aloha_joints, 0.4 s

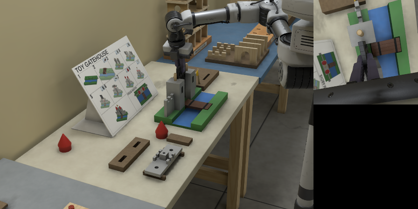R joints 56 105 -93 99 -89 92 121, 766 -115 179, 5 -27 -96, -98 -20 0, 8. Torso joints 666. Base. Camera -174 1211 839, 56 -69 -45, -79 -62 -4
[0.981, 1.839, -1.628, 1.728, -1.550, 1.614, 2.104, 0.08, 0.666, 0.000, 0.000, 0.000]

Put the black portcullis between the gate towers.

[0.974, 1.788, -1.691, 1.744, -1.612, 1.561, 2.130, 0.00, 0.666, 0.000, 0.000, 0.000]
